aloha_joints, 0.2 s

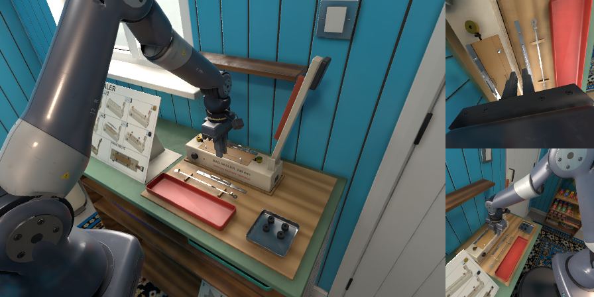R joints 33 49 81 0 50 90, 474 -272 120, 0 0 -100, -84 54 0, 13. Torso joints 584. Base. Camera -168 -311 600, 81 4 -59, 1 -100 -6
[0.581, 0.864, 1.409, -0.002, 0.864, 1.565, 0.12, 0.584, 0.000, 0.000, 0.000]

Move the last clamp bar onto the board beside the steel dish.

[0.570, 0.904, 1.287, -0.002, 0.949, 1.576, 0.12, 0.584, 0.000, 0.000, 0.000]
